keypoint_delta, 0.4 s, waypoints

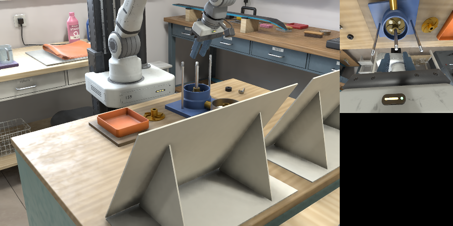R 97 315 1261, -28 90 33, -75 1 -66, 34. Camera 532, 0 39 92, 100 0 0

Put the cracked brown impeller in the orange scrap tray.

R500626500498499500498499500
